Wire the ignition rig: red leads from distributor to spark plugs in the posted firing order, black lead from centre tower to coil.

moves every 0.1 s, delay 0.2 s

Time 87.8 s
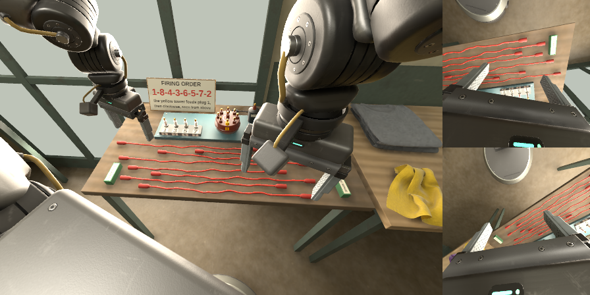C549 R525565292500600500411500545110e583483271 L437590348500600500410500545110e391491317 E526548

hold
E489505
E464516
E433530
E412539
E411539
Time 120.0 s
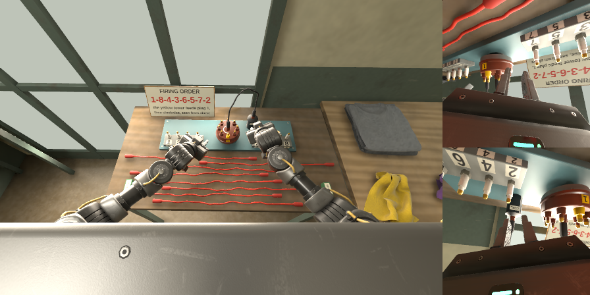C561 R539670375498569572409529470024e582632270 L479673363529564571421474556024e411632267 E500560

R500507487489492488500 L463508493490507517500
R499507487489491489500 L462507494490507518500
R499508487489490489500 L461507494490507518500e492492512
R499508488489490489500 L460506496489507518500
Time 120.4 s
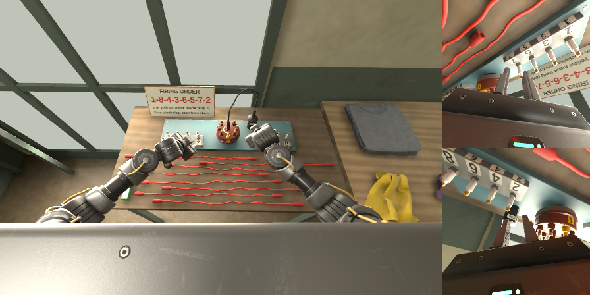C561 R539673370503579562419538456027e583631273 L465677360518579559434465567027e403628271 E500560

R500509488488490489500 L460506496489507517500
R500509489488490490500 L460507496489507517500
R500509489488489490500 L459507496490508517500
R500509489487488490500 L458507497489508517500
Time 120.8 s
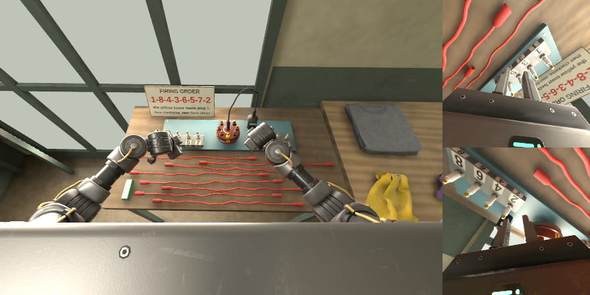C561 R539676365508587549432541439027e581631275 L449679358503589546451461578027e401625275 E500560

R501509489487488491500 L457507498489508517500
R500510490487488491500 L457506498489508517500
R501510490486488491500 L456507498488507517500
R500510490486488491500 L456507498488507516500
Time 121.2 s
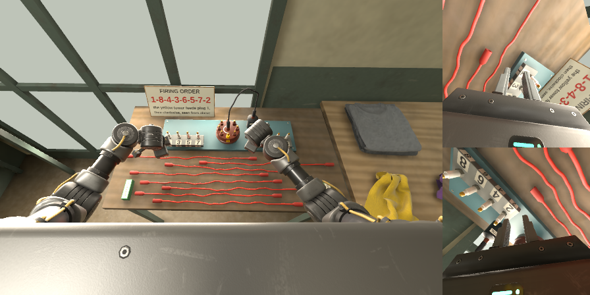C561 R539680361512593536449537422027e576631276 L432682357486593534469463588027e401623280 E500560

R500511490486488491500 L457508498488507516500
R500511491486488491500 L456508498487508516500
R500511491486487491500 L456508499487508515500
R501510491486487491500 L456508499487508515500
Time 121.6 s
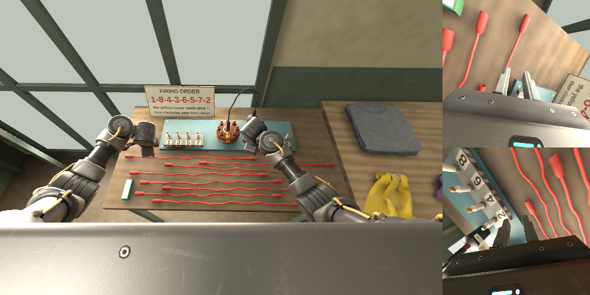C561 R539684357520596520467526409027e570630280 L414684356468592521486473595027e400619286 E500560

R500510491486488491500 L458508498487507515500
R500510491486488492500 L460508498487507514500
R500509492488490494500 L465507499489506511500
R500506494492493495500 L474505499492505508500
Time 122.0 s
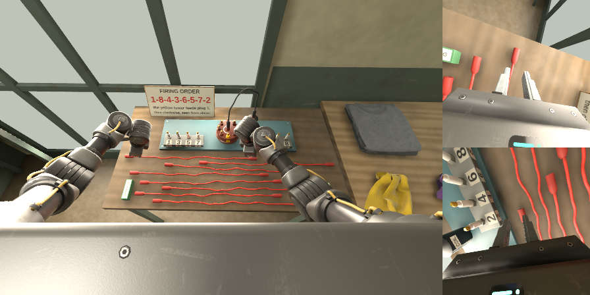C561 R539688353529595505486510401027e564627285 L397688356451587509500490599027e398613293 E500560

R500503497495496497500 L486502499496503505500
R500501498 L494500499
hold
L501500500500500500500
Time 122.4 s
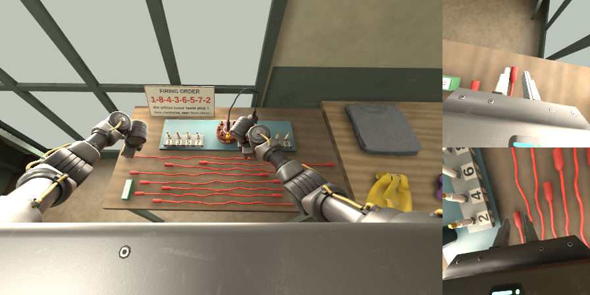C561 R539690351535594498495500400027e561625288 L388690355443582504507500600027e397609297 E500560

hold
hold
R500505500500500500494 L499505500500498500494
R500511500 L499510499500497500500
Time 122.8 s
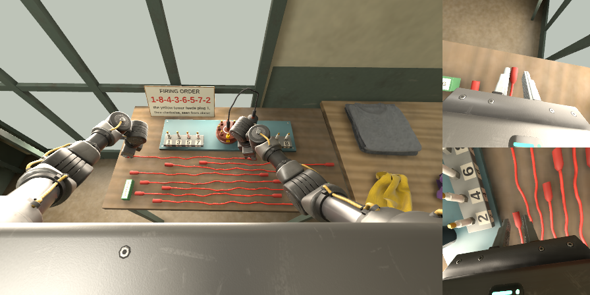C561 R539690351534594498495500400027e560625289 L388690356443582504507500600027e397609297 E500560

R500516500 L499516499500497500500
R500518501501499500500 L499518500500497500500
R500516500 L499516500
R500512500 L500512500
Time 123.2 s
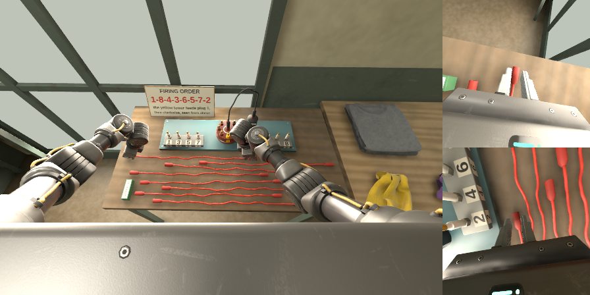C561 R539694351535594498495500400021e560624290 L387693355442582502504500600021e399609298 E500560

R500507499 L500507500
R499502500
hold
hold
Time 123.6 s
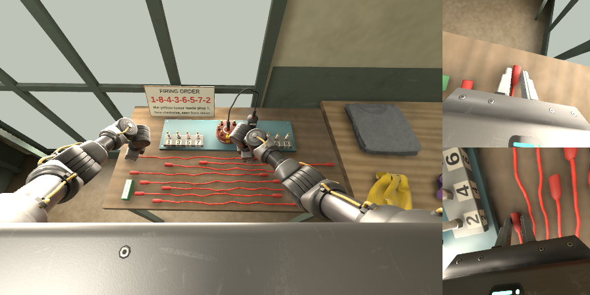C561 R539699351535594499496500400021e559624291 L387699355442582501502500600021e402609300 E500560

R500500500500500500479 L500500499500500500479
hold
hold
hold
hold
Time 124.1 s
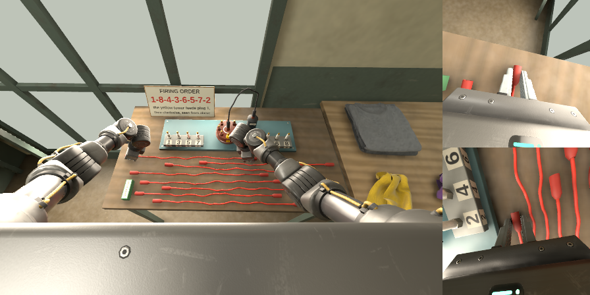C561 R539699351535594499496500400017e559623291 L387699355442582501502500600016e402610300 E500560

hold
R501496500500501500500 L501496500
R503492500501502501500 L503493501501499499500
R507488500504504502500 L508489502505496498500
R512485499508507502500 L513486502508493498500
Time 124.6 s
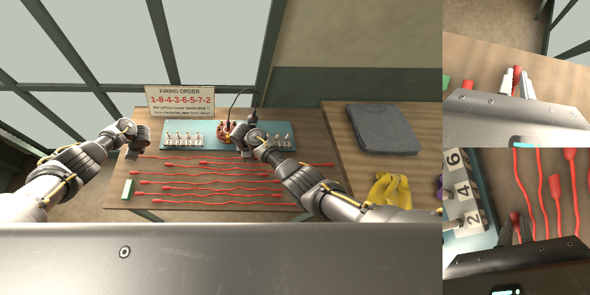C561 R539699352535594499496500400016e559624291 L387698355442582501502500600016e402609299 E500560

R518483499511510503500 L520485501511490497500
R522483498513512504500 L524485500513488495500
R524483498513514505500 L527487497513487493500
R523483497513514506500 L528487495512487492500
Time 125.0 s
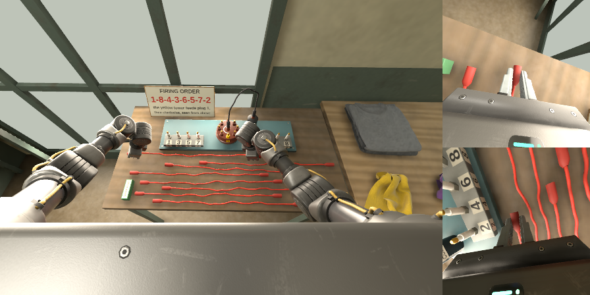C561 R543693351532595505487509401016e566627285 L392693356445583504494491599016e400611297 E500560

R522484497513514507500 L529489493511488492500
R521485497513514507500 L528489493511488491500
R520486498513514507500 L529489493511488490500
R520486499514513508500 L529489495511489489500
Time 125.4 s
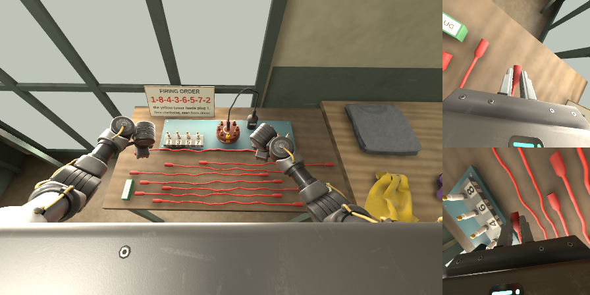C561 R553686350525595518465527410016e577631275 L404688354454588511472474593016e401618289 E500560

R519487500514513509500 L530490497511490489500
R519488501513512509500 L530491499511491489500
R517489501513512509500 L530491500510492488500
R517490501514511509500 L531491500510493487500
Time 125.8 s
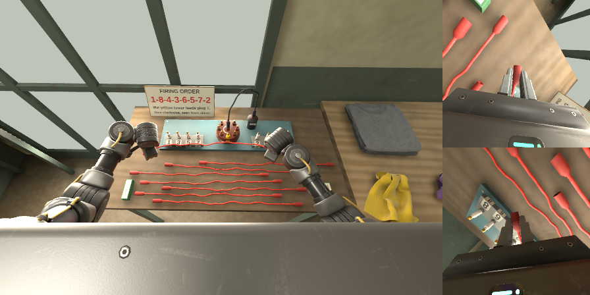C561 R561680350519593532446537425016e585633265 L416683352465592518455466583016e406625280 E500560

R515490500515511510500 L532491500510495487500
R516490500515511510500 L534491500511496486500
R513491500514510511500 L534490499510498486500e497504487
R511492500514509511500 L534490499510499485500e496503487
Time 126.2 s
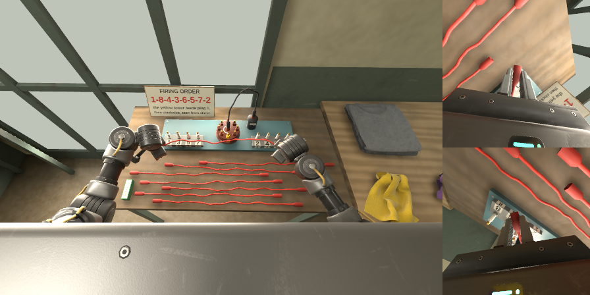C561 R566677350514588545432541439016e593634256 L427680352477594527443465574016e411629274 E500560

R509493500514509512500 L537490500509501484500e497504488
R508493499515508512500 L539491500508502483500e499504488
R507493500515508512500 L542489503507504483500
R505493501515507512500 L543488506507506483500
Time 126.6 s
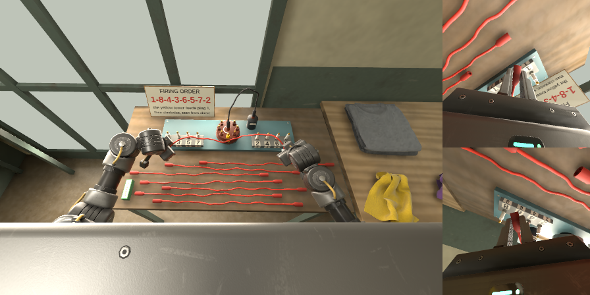C561 R572673350507579561417539460016e597633246 L443676352498591541434468568016e410631269 E500560

R503494505514506513500 L545488512506507483500
R501495507514506514500 L545488518505508482500
R500495510513505514500 L546487526504509482500
R499496511513504513500 L546487530504509482500
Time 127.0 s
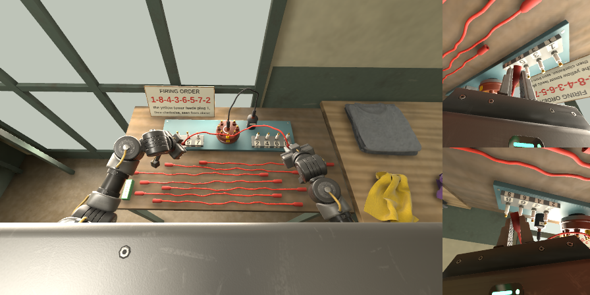C561 R573671352501566575408530475016e596634237 L460671355522585547433478571016e412632267 E500560

R497496513513503513500 L547487533504510483500
R496497513512503513500 L547488534503511483500
R495496513512503513500 L547488536503511483500
R495497514511502512500 L546489536503511483500
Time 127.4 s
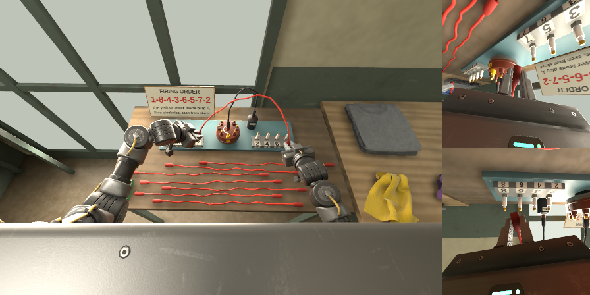C561 R573669356495551586403516484016e594635233 L478667367548575547439490579016e419630276 E500560

R494499518509501510500 L543492535503509486500
R495500523507501508500 L539495532502507490500
R495502527504501505500 L533500528501504494500
R495504530502500502500 L528503525
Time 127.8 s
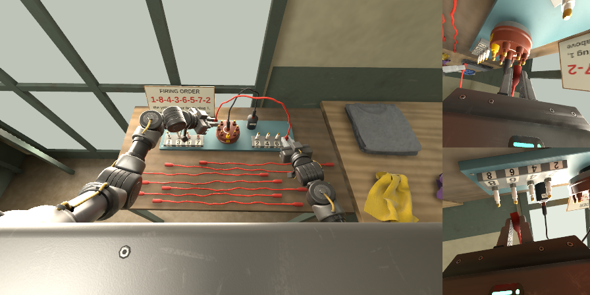C561 R571668362490538592401503488016e590636235 L496663381568561541449499586016e428623291 E500560

R496506527 L521506520
R498507521500500500500 L515507516
R498506513 L509506510
R499505508 L505505505
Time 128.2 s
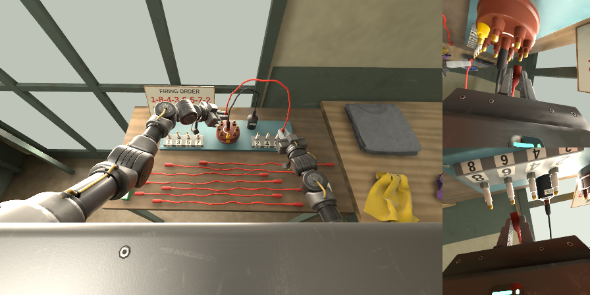C561 R569670373489534593401500489016e587636245 L507664390572558539452500587016e437614303 E500560

hold
L501501500
hold
hold
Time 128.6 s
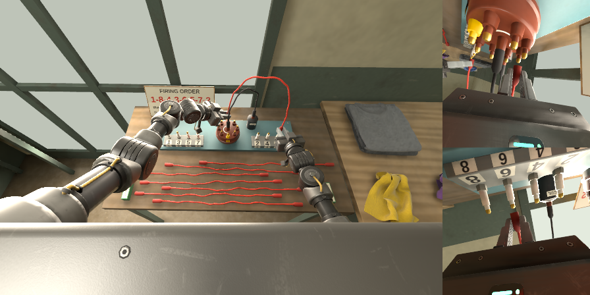C561 R569672376489535593401500489016e586636250 L509666392571558540451500587016e441610308 E500560

hold
R500502499 L499502499
R500504499 L499504499
R499507499 L499507499501501500500
